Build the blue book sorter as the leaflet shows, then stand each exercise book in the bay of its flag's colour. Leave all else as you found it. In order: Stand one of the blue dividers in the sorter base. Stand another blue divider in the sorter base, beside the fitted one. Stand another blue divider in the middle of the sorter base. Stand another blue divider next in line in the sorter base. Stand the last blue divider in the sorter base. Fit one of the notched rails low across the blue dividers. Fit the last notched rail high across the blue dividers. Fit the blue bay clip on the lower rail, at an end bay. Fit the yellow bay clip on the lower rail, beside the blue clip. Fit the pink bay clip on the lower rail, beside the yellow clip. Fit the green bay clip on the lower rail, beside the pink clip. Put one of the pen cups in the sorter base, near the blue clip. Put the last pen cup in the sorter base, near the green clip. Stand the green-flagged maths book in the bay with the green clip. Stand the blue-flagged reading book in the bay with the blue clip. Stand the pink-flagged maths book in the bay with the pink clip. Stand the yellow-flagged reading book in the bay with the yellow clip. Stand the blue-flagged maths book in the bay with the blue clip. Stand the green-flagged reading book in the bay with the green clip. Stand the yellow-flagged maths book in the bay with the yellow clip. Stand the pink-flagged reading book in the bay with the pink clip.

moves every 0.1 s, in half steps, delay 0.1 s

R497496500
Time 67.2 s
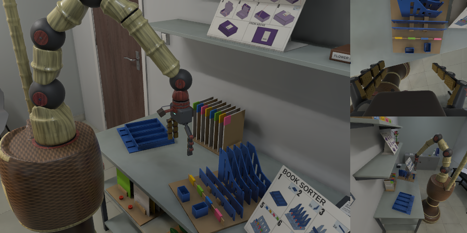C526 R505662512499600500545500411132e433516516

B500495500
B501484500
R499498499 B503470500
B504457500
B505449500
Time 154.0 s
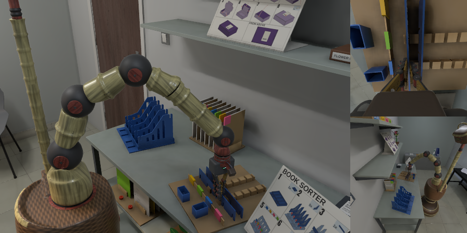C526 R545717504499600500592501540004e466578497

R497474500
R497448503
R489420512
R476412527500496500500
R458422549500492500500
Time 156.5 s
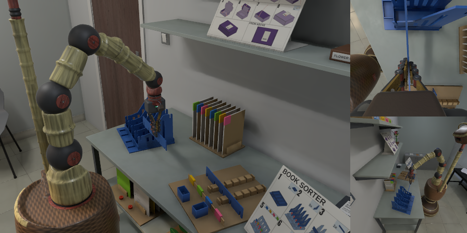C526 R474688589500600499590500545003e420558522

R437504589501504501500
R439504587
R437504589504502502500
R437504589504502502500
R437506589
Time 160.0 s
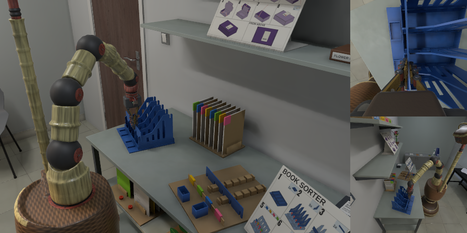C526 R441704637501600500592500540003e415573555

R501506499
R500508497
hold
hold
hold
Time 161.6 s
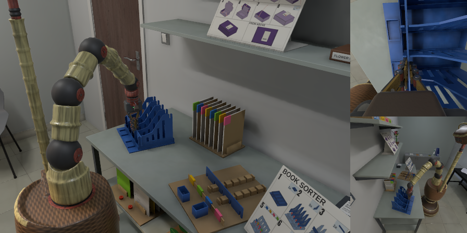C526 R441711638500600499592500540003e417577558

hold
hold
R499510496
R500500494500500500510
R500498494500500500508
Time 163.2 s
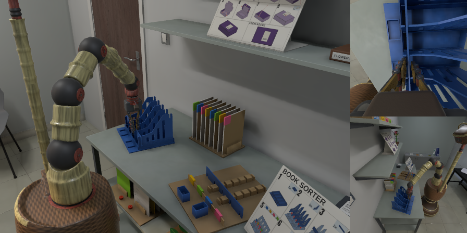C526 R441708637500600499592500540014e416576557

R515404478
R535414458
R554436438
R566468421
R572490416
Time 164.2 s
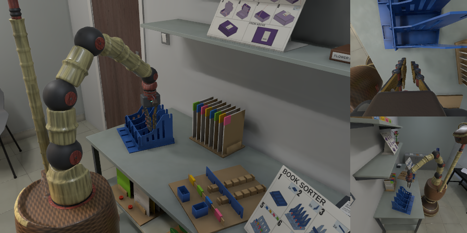C526 R472690603499600500592500540014e423561530

R573502410
R573502410
R570502410
R570502410
R571502412
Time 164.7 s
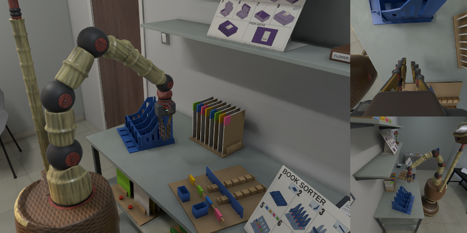C526 R489691582499600500592501540014e427560522

R571502412
R571502409
R573504410
R573506410
R572508413499502499500
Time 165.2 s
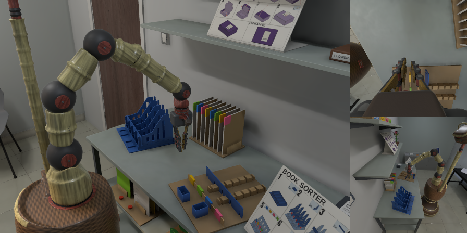C526 R510692556499600500592501540014e436561514

R572508413
R572510413
R572512413497500497500
R575514413
R577516415
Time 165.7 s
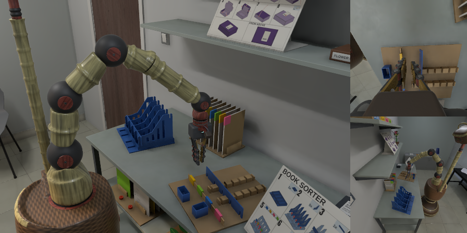C526 R528696536499600500592501539014e445564509

R576518418
R575520419
R573520420
R568518426
R551520443
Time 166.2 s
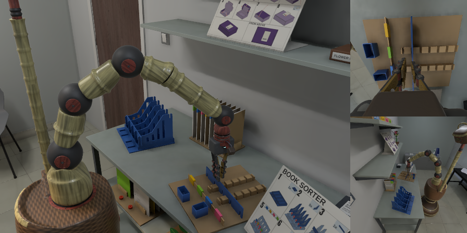C526 R548701514499600500592501539014e460572502

R533522462
R516518482
R504510496
R499504501
hold
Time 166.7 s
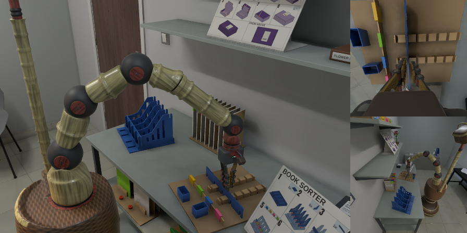C526 R554706507500600500592500539014e467577498

hold
hold
hold
hold
R497496503
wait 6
R496510501
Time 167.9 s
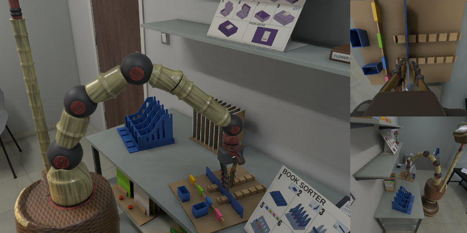C526 R554706508500600500592500539014e467577499

R493524501
R493534501
R496532501
R497528500
R497518500500500500486
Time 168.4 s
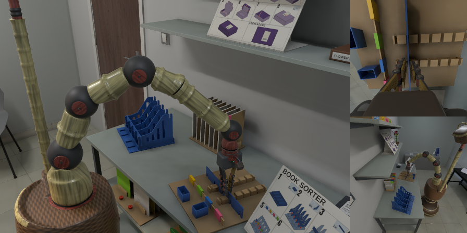C526 R553714508500600500592500539014e470581499

R497510500
hold
R499498501
hold
hold
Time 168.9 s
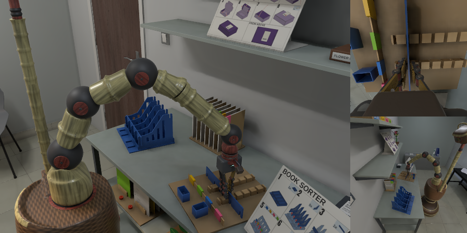C526 R553717508500600500592500539011e471582499

hold
hold
hold
R497474500
R496448504
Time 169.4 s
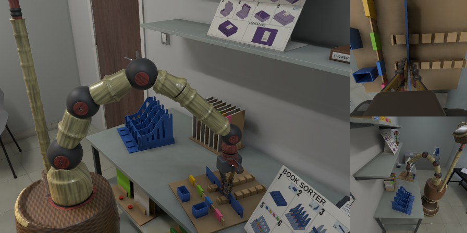C526 R553716508500600500592501539003e470581499

R492418515
R484408530
R476414554
R471430575
R467450589
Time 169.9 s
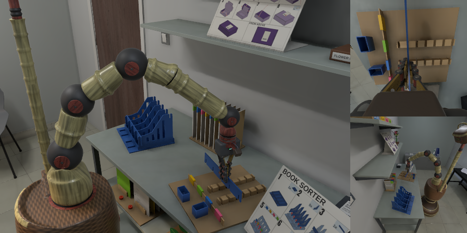C526 R551698514500600500592500539003e462573501

R464464597
R461472600501502501500
R461474600
R461474600
R462474599
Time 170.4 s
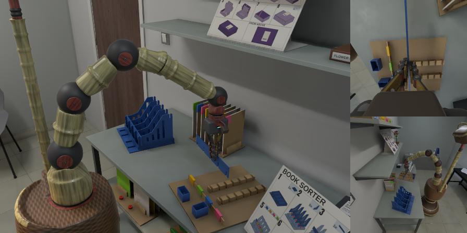C526 R541688542500600499593500538003e452568513

R462476599
R462476599
R464476600501502501500
R467476600
R471478599503502500500
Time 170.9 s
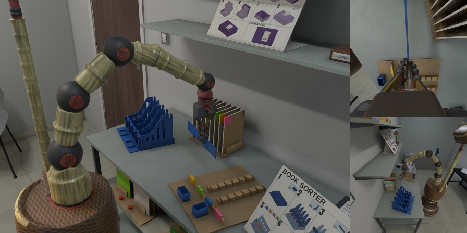C526 R531682570500600498593501537003e448567523

R474480599503504500500
R474478599503506500500
R471478599
R464480597
R453480594
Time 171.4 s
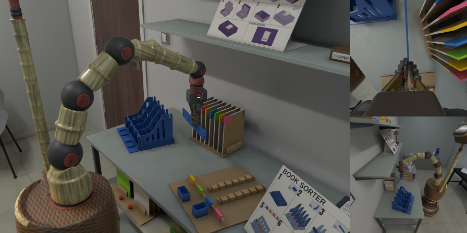C526 R524678595500600499594500534003e447570533

R445478588
R438478583
R432480580501498501500
R432480580501496501500
R433482582501496501500
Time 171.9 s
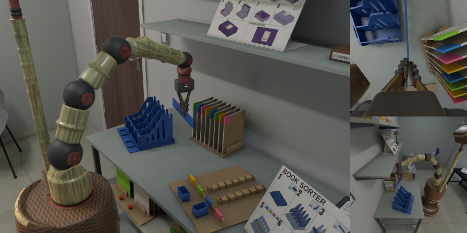C526 R509673619500600499594500535003e442572544

R433480582501496501500
R432480580
R432478580503496500500
R435480577
R440482571
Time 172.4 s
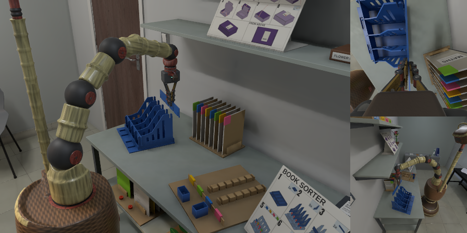C526 R491669642500600499593500538003e436576555

R455492554501498501500
R469502534
R485506513
R494504503
hold
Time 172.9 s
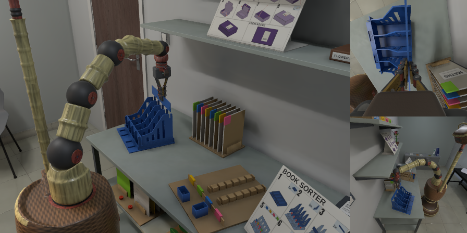C526 R481669655500600499592501539003e433580563

hold
hold
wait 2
R500496494
hold
R500496494
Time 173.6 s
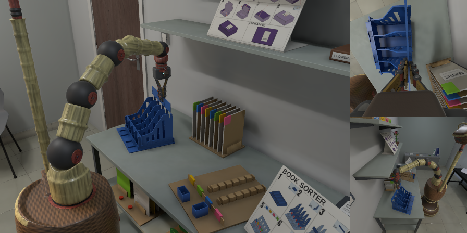C526 R481670655500600499592501539003e433581563

hold
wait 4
R502504496503498500500
R503512497
R503522497501500499500
R500528497
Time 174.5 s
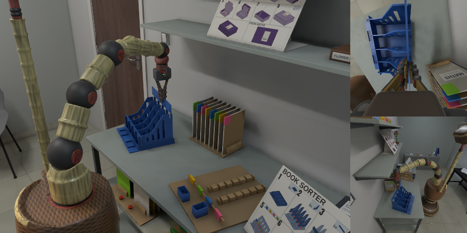C526 R482671655500600500592500540003e433581562

R499528496
R499522496
R500520497
R497516497
R496510496
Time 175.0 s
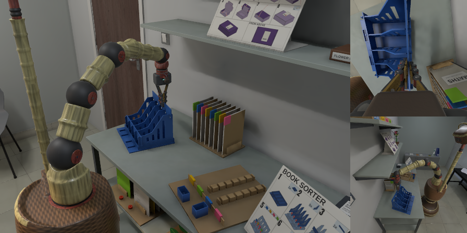C526 R482678655501600500592500540003e434582564

R494504497
R494506497
R496508496
R497506497
hold
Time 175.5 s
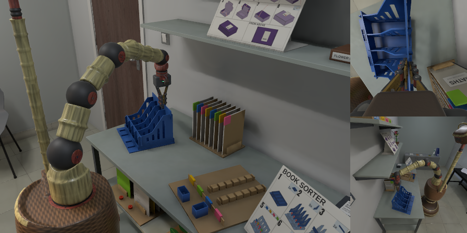C526 R481680655501600500592499540003e434583564

hold
R497514497
R497530497
R497540497
R499536496
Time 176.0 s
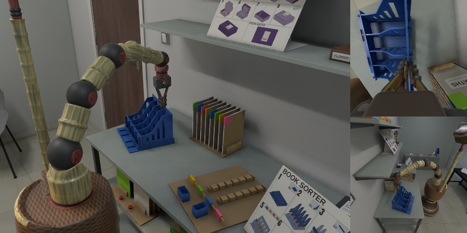C526 R481684655500600500592499540003e434584564

R497522497
hold
hold
R497508497
R497500497499500501510
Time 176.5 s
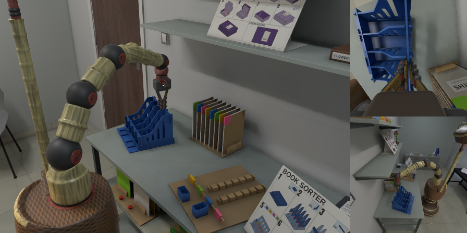C526 R481686655501600500592499540003e435585565

R497498497500500500508
hold
hold
hold
hold
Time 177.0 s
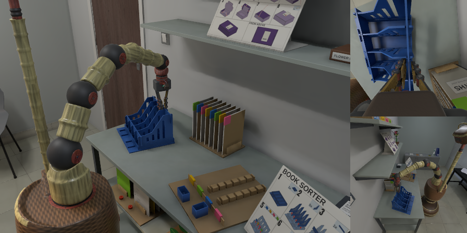C526 R481687655501600500592499540016e434585565

hold
hold
hold
R499470496
R497442494
R494412487500504500500
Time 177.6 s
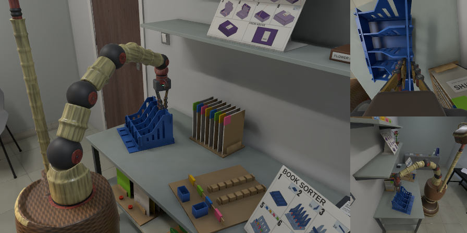C526 R481685655500600500592500540014e434584564

R486406472500512500512
R471428450500522500500
R458464430499532501500
R452506420499538501500
R453536418500540503500
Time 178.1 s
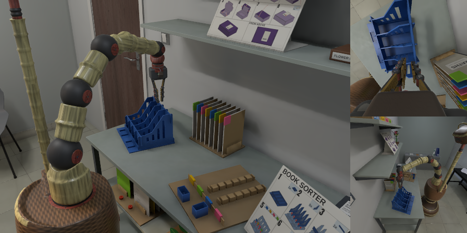C526 R476667645501600500597499525017e428571553

R456556418499538501500
R459560419499538501500
R463556420500538500500
R470548419500538500500
R479540420499538501500
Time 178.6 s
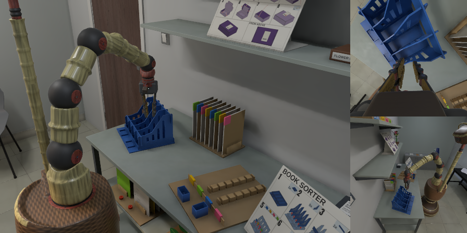C526 R464681624501600500599499489026e421563539

R487534423499540501500
R494528425499540501500
R500524425500538500500
R505518425500538500500
R510512424499538501500
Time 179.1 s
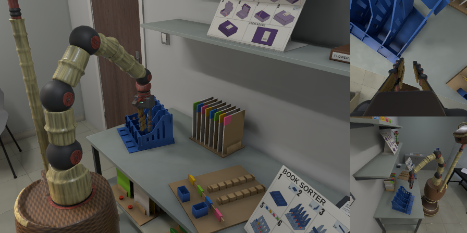C526 R461691602501600500587500451026e417559527

R515508427499538501500
R518506427500538500500
R524502428500538500500
R526498428500538500500
R531494429499540499500
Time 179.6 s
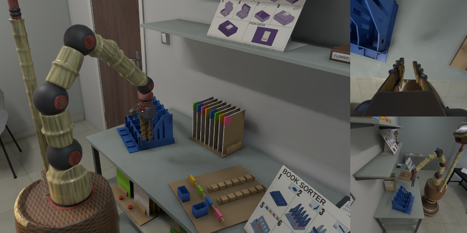C526 R466694582500600501564501423026e417557517

R533492429497540500500
R533494429497538500500
R535494428500538500500
R536496430500538500500
R538496431499538499500
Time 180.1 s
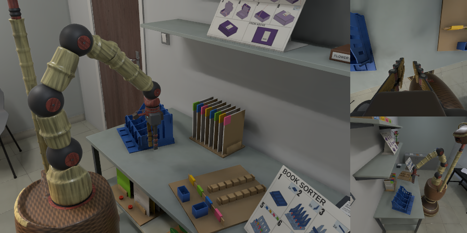C526 R475693566499600501536501407026e416556510

R539498433499538499500
R539498433497538500500
R540500434497538500500
R543502434499538499500
R546506434499538499500
